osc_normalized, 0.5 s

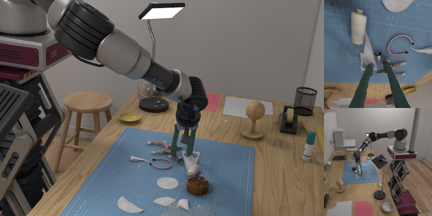R 540 41 27, -12 46 -88, -94 -34 -5, 32. Camera 703 -1132 640, -18 91 -37, 97 22 7

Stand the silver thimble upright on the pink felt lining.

[0.016, -0.157, 0.040, 0.025, 0.089, 0.000, 0.46]
